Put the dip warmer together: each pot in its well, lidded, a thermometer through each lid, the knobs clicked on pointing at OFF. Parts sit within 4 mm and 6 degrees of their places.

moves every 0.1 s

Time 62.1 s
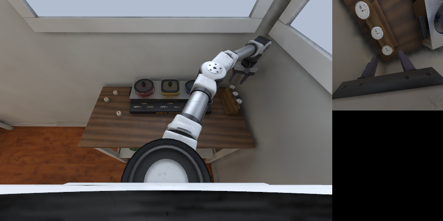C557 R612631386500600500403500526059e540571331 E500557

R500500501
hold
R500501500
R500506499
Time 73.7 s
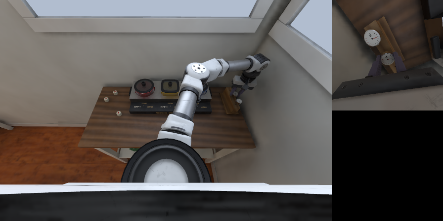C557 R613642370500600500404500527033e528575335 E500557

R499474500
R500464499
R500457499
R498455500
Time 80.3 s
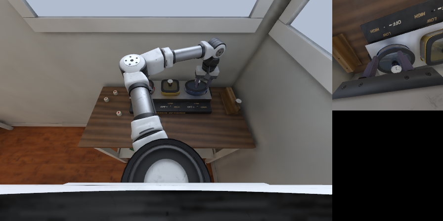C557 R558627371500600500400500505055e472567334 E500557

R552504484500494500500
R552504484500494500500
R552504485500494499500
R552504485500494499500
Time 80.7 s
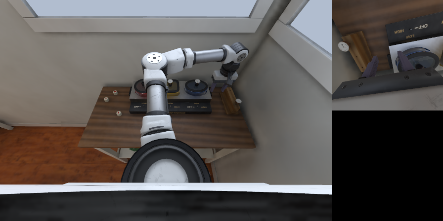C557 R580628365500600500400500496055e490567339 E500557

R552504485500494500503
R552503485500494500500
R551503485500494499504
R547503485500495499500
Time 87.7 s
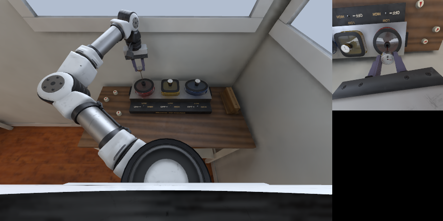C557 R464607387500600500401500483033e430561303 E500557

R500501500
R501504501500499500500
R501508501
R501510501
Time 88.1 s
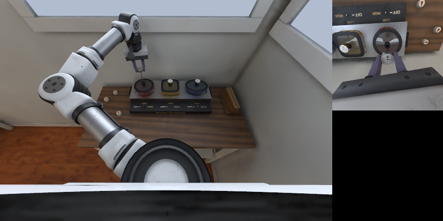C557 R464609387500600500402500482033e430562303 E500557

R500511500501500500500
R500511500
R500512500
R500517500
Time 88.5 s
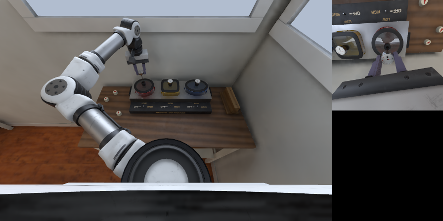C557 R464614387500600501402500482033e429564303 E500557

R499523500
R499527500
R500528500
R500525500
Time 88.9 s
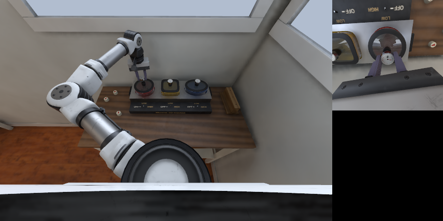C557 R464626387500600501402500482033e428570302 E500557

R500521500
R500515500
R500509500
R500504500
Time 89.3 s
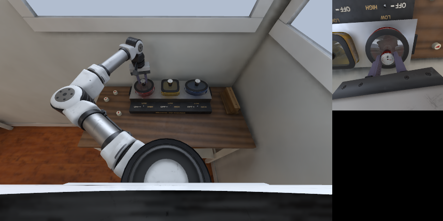C557 R464631387500600501402500482033e428573302 E500557

hold
hold
R500501500500500500516
hold
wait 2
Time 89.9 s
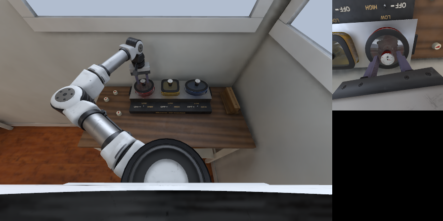C557 R464631387500600501402500482049e428573302 E500557

hold
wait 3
R500494500
R499487500500498500500
R498480500500491500500
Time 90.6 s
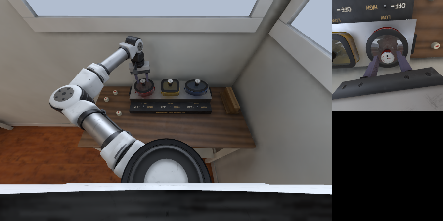C557 R464629387500600501402500481049e428572302 E500557

R495478500499483500500e501492501
R483482502499477500500
R469489504500473500500
R460495504500471500500
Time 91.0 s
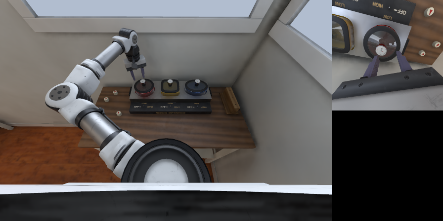C557 R457622388499600500412499452049e427569301 E500557

R459499504500470500500
R459500505500470500500
R458500505501471500500
R458500504501471500500
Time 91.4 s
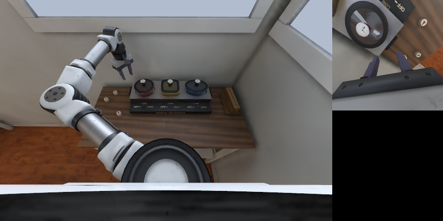C557 R439622390499600500442500419049e426568299 E500557

R458500504500471500503
R459500505500471500500
R459501505500471500500
R459501505500471500500
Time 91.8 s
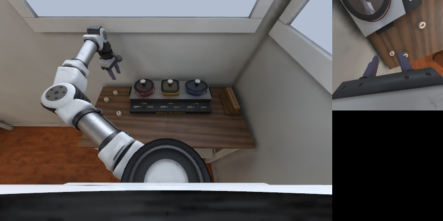C557 R421622392500600500481500402052e427568301 E500557

R461502505500471500500
R467508504501471500500
R474516503501471500500
R484526502500471500500
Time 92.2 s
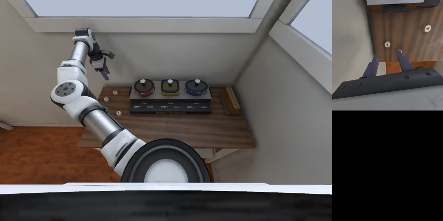C557 R408624393500600500519500402052e430570305 E500557

R492534501500471500500
R497540501500471500500
R499541501500471500500
R500538501500473500500
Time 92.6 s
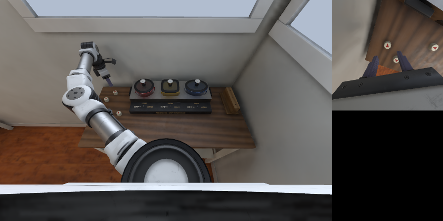C557 R405639393500600500559500419052e431578307 E500557

R500533500500477500500
R500524500500483500500
R500515500500489500500
R500506500
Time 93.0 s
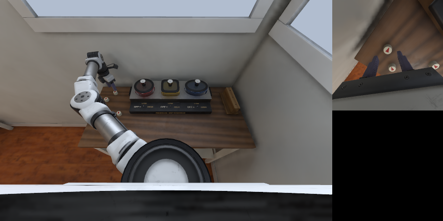C557 R405652393500600500581500442052e433583308 E500557

hold
hold
R500506500500502500500
R500513500500504500500
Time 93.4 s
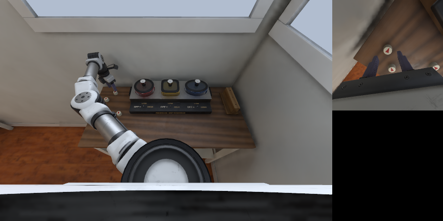C557 R405653393500600500582500442052e433584308 E500557

R501522501500506500500
R500526501501506500500
R500523500
R499515500500501500500
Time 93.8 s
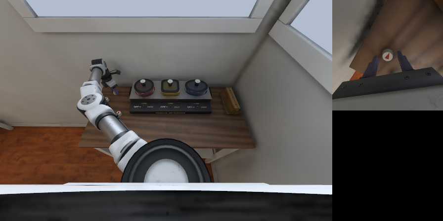C557 R405663393500600500577500436052e434589309 E500557

R500507500
hold
hold
R500499500500500500460
R500500500500500500460
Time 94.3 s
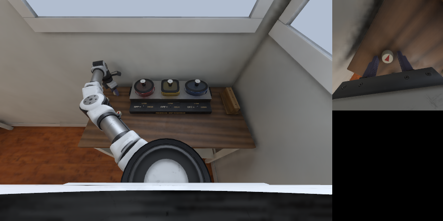C557 R405665393500600500577500436052e435590309 E500557

R500500500500500500460
hold
R500500500500500500460
hold
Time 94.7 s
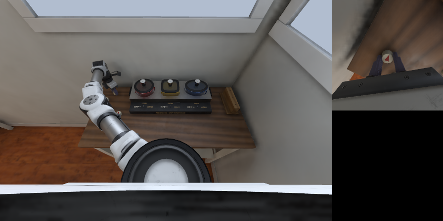C557 R405665393500600500577500436030e435590309 E500557

hold
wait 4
R500493500500503500500
R500485500500506500500
R500471500500511500500
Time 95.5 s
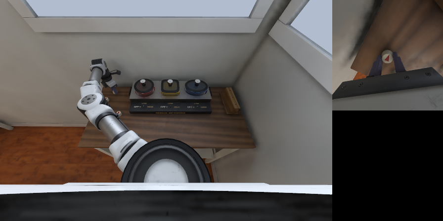C557 R405661393500600500573500431030e434588309 E500557

R501460500500517500500
R504451499500522500500
R508447497500524500500
R515448495500527500500
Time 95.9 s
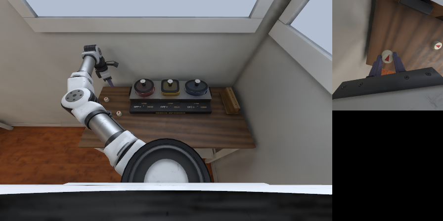C557 R406643393500600500551500414030e430578305 E500557

R523452494500529500500
R532459491499530500500e490483485
R539467489499530500500
R546477488500529500500
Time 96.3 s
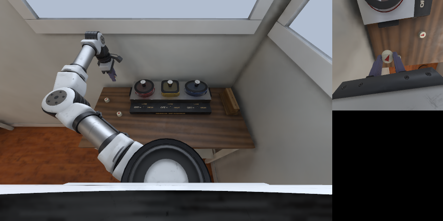C557 R422625389499600500504500400030e426571299 E500557

R551485487500528500500
R553492486499526500500
R554497486499524499500
R554501486499523499500
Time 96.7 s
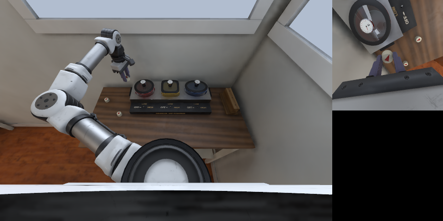C557 R444621383500600500467500406030e423569295 E500557

R555502487499522499500
R555502487500522500500
R555501486500523500500
R554501486500523500500
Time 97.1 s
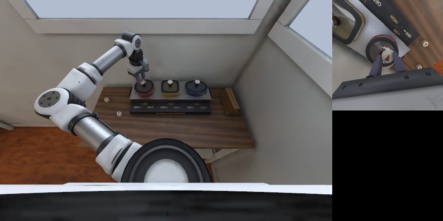C557 R467621377499600500437500422030e424569296 E500557

R554501486499523499500
R554501487499524499500
R554501487500526500500
R554501486500527500500
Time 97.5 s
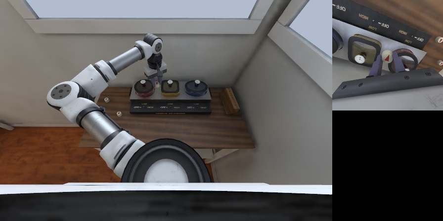C557 R491622371499600500413500451030e429569303 E500557

R554500486500527500500
R554500486500527499500e519504522
R554501486500527499500e523504524
R554502486500527500500e527503526
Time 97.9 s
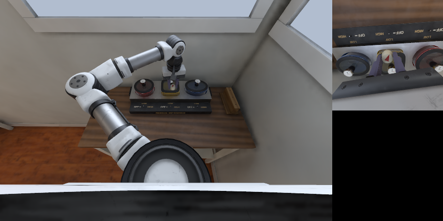C557 R514621365500600500401500489030e437568313 E500557

R554501487500526500500
R553505487500527500500
R552509487500528500500
R548515488500529499500
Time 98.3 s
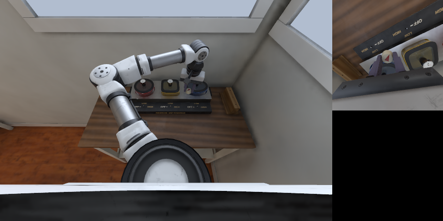C557 R534623360499600500403499524030e450569324 E500557

R542520490500529499500
R534525492500530500500
R527529494500530500500
R518533495500528500500
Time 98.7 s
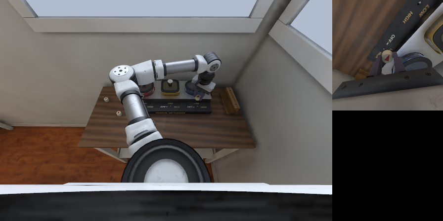C557 R549633356500600500423500564030e462574330 E500557

R511533497500524500500
R505525499500517499500
R502516500500511499500
R500508500
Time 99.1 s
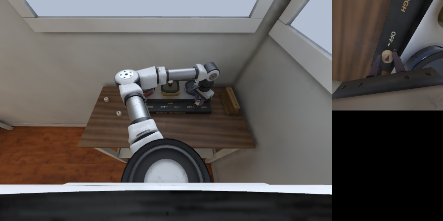C557 R552644355500600499444501583030e464580331 E500557

hold
R500500500501500500500
hold
hold
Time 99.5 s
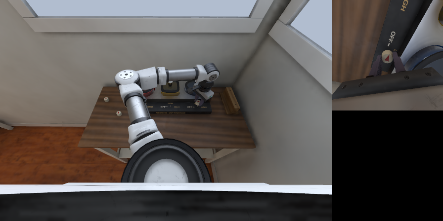C557 R552645355500600500444500583030e464580331 E500557

R501506500
R502512499
R503514498
R502513498
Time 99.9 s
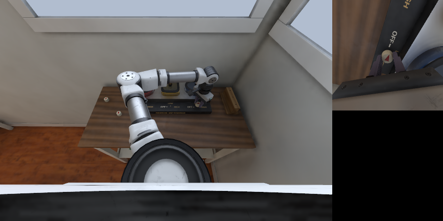C557 R553649355500600500444500583030e465582332 E500557

R501511499
R500510500
R500511501
R500512501
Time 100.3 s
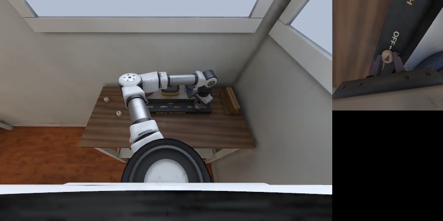C557 R553654355500600500444500583030e465584332 E500557

R500512501e500509499
R500515501
R500516501
hold
R499515501
hold
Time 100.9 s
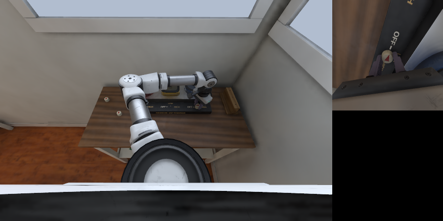C557 R554654355500600501445500583030e466585332 E500557

R500514501
R500511501
R500506501
R500502501
R500498501
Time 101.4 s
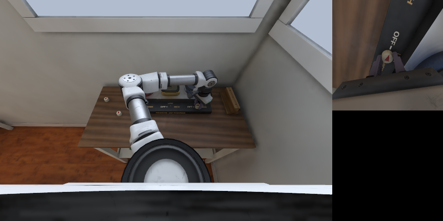C557 R553654355500600500445500583030e465585332 E500557

R500498501500500500500
hold
R500497501
hold
R500500500
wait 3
R500500500500500500514
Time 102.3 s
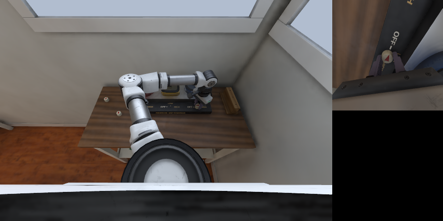C557 R553654355500600500445500583030e465585332 E500557

hold
hold
hold
hold
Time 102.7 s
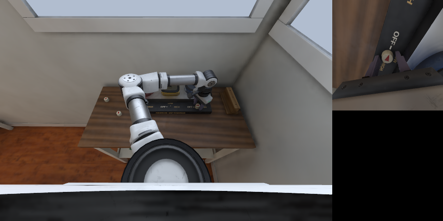C557 R553654355500600500445500583044e465585332 E500557

hold
R500493500
R500484501
R500471501500496500500
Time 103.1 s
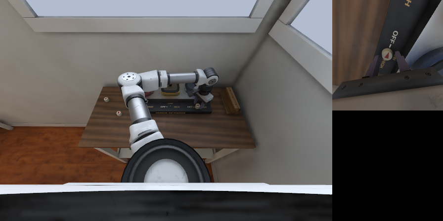C557 R553650355500600500445500583044e465583332 E500557

R497463500500490500500
R482464502500484500500
R465471504500480500500
R453481506499482500500
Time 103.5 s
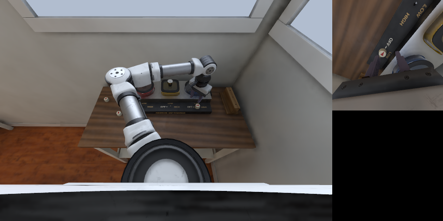C557 R546636356500600501428500570044e458575329 E500557

R448489506499486500503e461498476
R446494507500488500500
R446496507500490500500
R446498507500490501500
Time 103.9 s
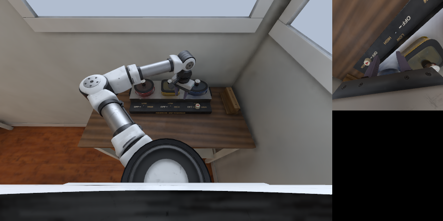C557 R523632359501600500416501555047e441574317 E500557

R446499507500488501500
R446500508500487500500
R446499508500487500500
R446499507500487500500
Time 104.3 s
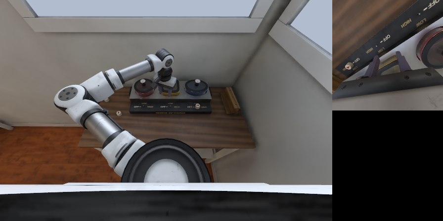C557 R497632363501600500407500536047e429574304 E500557

R446499507500487501500e481503473
R445499507500487501500e483503474
R446499508500487500503
R446499508500487500500
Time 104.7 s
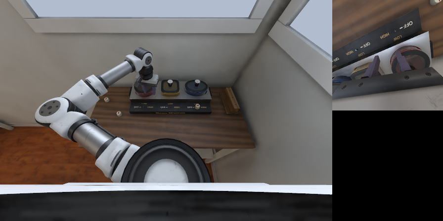C557 R477632365500600500402500520047e422575292 E500557

R446499507500487500500
R446499507500487500500
R446499507500487500500
R446499508500487501500
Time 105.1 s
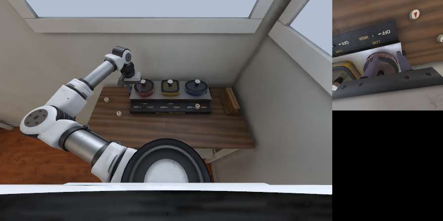C557 R451632369501600500400501498050e418575284 E500557

R446498508500487501500
R446498508500487500500
R445499507500487500500
R446500507500487501500
